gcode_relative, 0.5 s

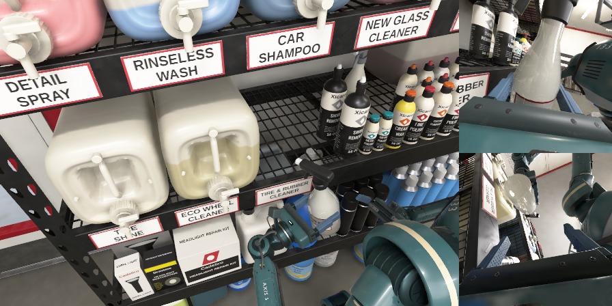R 299 40 827, -9 76 65, -99 -15 4, 110. L 303 224 922, 20 -95 26, -98 -20 4, 78. Camera -114 564 1552, 74 -16 -65, -27 -96 -7

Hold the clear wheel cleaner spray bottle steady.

T1 G91 G1 X0.2 Y0.0 Z-44.3
T2 G91 G1 X0.1 Y0.2 Z-44.4 A0.0 B0.0 C0.0 S68.1
